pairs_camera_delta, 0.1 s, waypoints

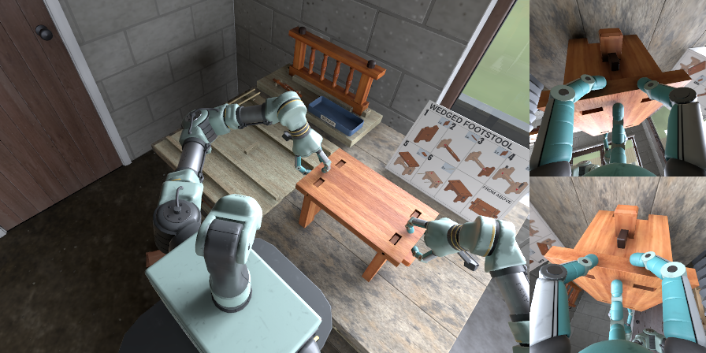R 412 164 876, -19 17 97, -96 18 -21, 46, tips 0 -40 147, 31 10 146, -18 9 143. L 173 -26 1021, 45 67 59, 28 -73 62, 46, tips 0 41 147, 32 -9 146, -17 -9 142. Base. Camera 1790, 2 -63 -78

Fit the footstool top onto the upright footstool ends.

R: position x=-11 y=+3 z=+14 rotation rx=+1.3 ry=-1.6 rz=-2.1 grip=-16 thumb thumb_x=+0 thumb_y=+16 thumb_z=-3 index index_x=-16 index_y=-1 index_z=-4 middle middle_x=+1 middle_y=+2 middle_z=+0 | L: position x=+7 y=+16 z=+4 rotation rx=-0.1 ry=+2.2 rz=+1.3 grip=-14 thumb thumb_x=+0 thumb_y=-17 thumb_z=-4 index index_x=-20 index_y=+2 index_z=-6 middle middle_x=+3 middle_y=+1 middle_z=-1 | base forward=+0 left=+0 turn_left=+0.0
